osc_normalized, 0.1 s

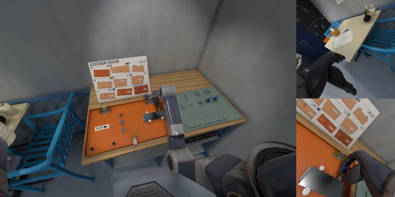R 595 -162 85, 0 0 -100, 100 5 0, 19, tips 15 30 124, 23 65 125, 7 64 125, -10 43 56, -22 42 51. L 110 605 222, 0 0 -100, -43 -90 0, 96, tips 15 12 123, 21 -106 124, 4 -106 125, -13 -107 122, -28 -104 102. Base. Camera 112 -14 667, 67 -13 -73, -19 -98 0

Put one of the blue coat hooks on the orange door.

[0.007, 0.200, -0.005, 0.000, 0.000, 0.000, 0.91, 0.000, 0.000, 0.000, 0.000, 0.000, 0.000, 0.000, 0.000, 0.000, 0.000, 0.000, 0.000, 0.000, 0.000, 0.000, 0.000, 0.000, 0.000, 0.000, 0.000, 0.000, -1.00, 0.000, 0.000, 0.000, 0.000, 0.000, 0.000, 0.000, 0.000, 0.000, 0.000, 0.000, 0.000, 0.000, 0.000, 0.000, 0.000, 0.000, 0.000]
